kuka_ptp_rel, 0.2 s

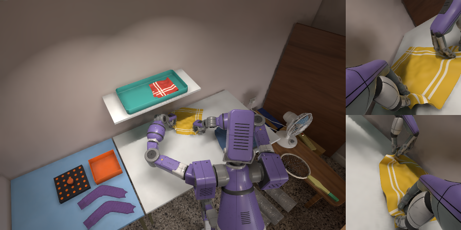R joints 134 13 -102 92 65 -52 54, 577 117 16, 3 3 -100, 80 60 4, 13, tips 14 32 125, 21 59 126, 4 60 126, -12 60 122. L joints 117 61 -72 80 103 -56 -28, 644 289 52, 11 -9 -99, -74 66 -14, 0, tips 16 -39 125, 22 -52 126, 9 -52 126, -13 -47 122. Torso joints 237. Base. Camera -418 371 1329, 67 -5 -74, -11 -99 -3

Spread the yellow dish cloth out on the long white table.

R: PTP_REL {A1 -0.03, A2 -0.26, A3 0.06, A4 -0.47, A5 0.20, A6 0.04, A7 -0.27}
R: GRIP(2.5)
R: SET_thumb({thumb_x -0.1, thumb_y 1.7, thumb_z 0.9})
R: SET_index({index_x 0.0, index_y -3.2, index_z 0.1})
R: SET_middle({middle_x 0.0, middle_y -3.9, middle_z 0.1})
R: SET_ring({ring_x 0.0, ring_y -3.1, ring_z 0.0})
L: PTP_REL {A1 -0.01, A2 -0.03, A3 0.00, A4 -0.06, A5 0.02, A6 -0.01, A7 -0.04}
